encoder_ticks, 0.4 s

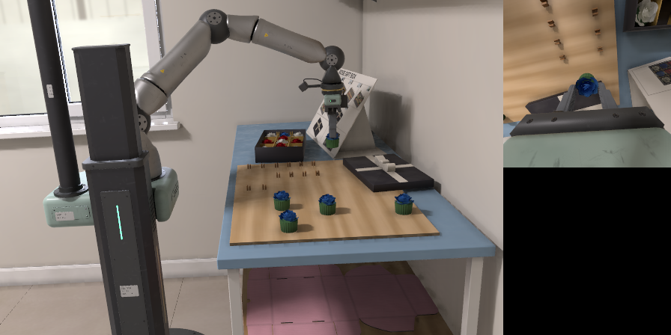R joints 49 47 -45 80 34 67 -1, 187 -587 127, 0 0 -100, 99 -13 0, 42. Torso joints 474. Camera -1297 -344 475, 96 1 -29, -1 -100 -6
2606,2588,1535,2953,2439,2809,2041,42,474

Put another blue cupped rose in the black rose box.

2483,2608,1534,2923,2450,2822,2174,40,473
